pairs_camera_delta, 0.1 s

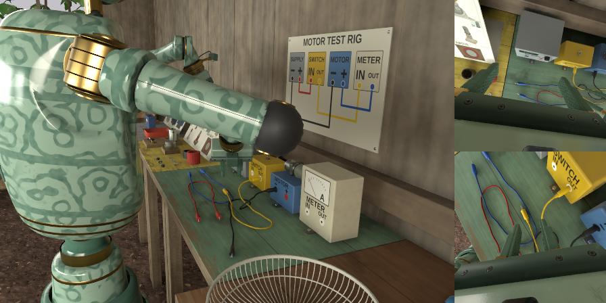R 11 60 1018, -1 66 75, 100 0 2, 34. L -48 -167 1214, 45 80 39, 35 25 -90, 110. Base. Camera 406, 0 -97 -26

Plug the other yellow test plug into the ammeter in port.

R: position x=-8 y=+1 z=+3 rotation rx=+0.5 ry=-5.3 rz=-1.4 | L: position x=+0 y=+0 z=+0 | base forward=+0 left=+0 turn_left=+0.0
